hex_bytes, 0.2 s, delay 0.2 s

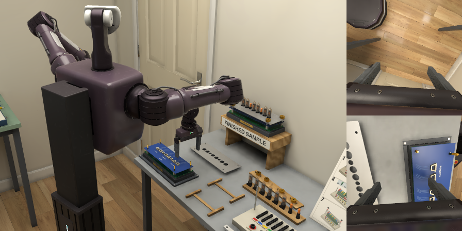R 74 852 1444, -1 100 -1, -82 -1 -57, 110. L -450 775 1741, 0 100 0, -77 0 64, 110. Base. Camera 1741, 0 42 91, 100 -1 0

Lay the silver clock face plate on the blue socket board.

8395CD80D8107FD818000800800800800800800000800800800
